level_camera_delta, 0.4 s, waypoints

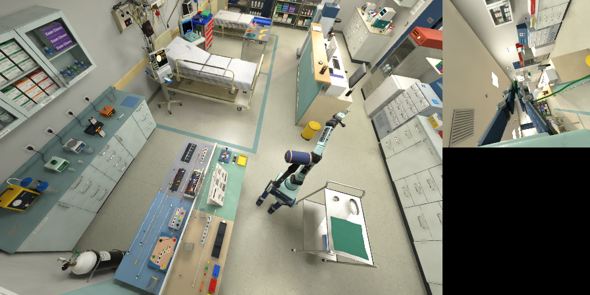R 1307 1059 1145, 80 -1 61, 1 100 0, 10. Base. Camera 2764, 4 84 54, 100 -5 0

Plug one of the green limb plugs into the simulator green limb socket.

R501501501500500500491 B566521550
